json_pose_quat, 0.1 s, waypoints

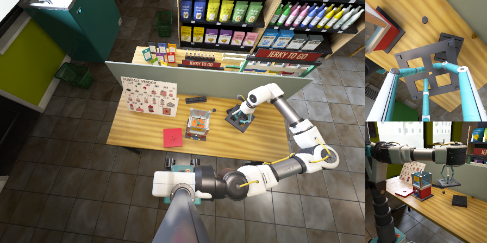R 443 -384 235, 1 -2 -100, 10 -100 2, 28, tips 0 -8 198, 23 13 199, -23 13 199. Base. Camera 57 -10 1125, 36 2 -93, 3 -100 -1
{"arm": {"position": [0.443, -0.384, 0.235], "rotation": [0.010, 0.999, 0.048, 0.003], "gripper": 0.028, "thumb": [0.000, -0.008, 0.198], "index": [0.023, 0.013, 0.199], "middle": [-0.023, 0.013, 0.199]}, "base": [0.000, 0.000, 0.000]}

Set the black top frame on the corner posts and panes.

{"arm": {"position": [0.442, -0.286, 0.294], "rotation": [0.010, 0.990, 0.141, 0.000], "gripper": 0.014, "thumb": [0.000, 0.001, 0.195], "index": [0.009, 0.004, 0.195], "middle": [-0.009, 0.004, 0.195]}}
